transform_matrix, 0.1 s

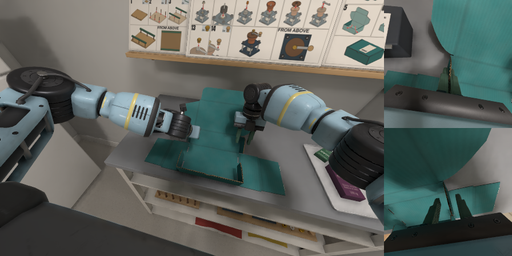R 599 -101 72, -21 0 -98, -1 -100 0, 37. L 593 134 66, 63 -1 -78, -1 -100 0, 2. Base. Head 14 44. Camera 169 20 517, 70 17 -69, 24 -97 0
right matrix: 0.977 -0.009 -0.212 0.599 -0.009 -1.000 0.000 -0.101 -0.212 0.002 -0.977 0.072; gripper: 0.037
left matrix: 0.778 -0.014 0.628 0.593 -0.011 -1.000 -0.008 0.134 0.628 -0.001 -0.778 0.066; gripper: 0.002
base: 0.000 0.000 0.000
head: 0.242 0.761

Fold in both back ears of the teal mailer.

right matrix: 0.973 -0.009 -0.232 0.600 -0.008 -1.000 0.003 -0.100 -0.232 -0.001 -0.973 0.067
left matrix: 0.773 -0.014 0.635 0.594 -0.013 -1.000 -0.007 0.135 0.635 -0.003 -0.773 0.065; gripper: 0.000
head: 0.239 0.761
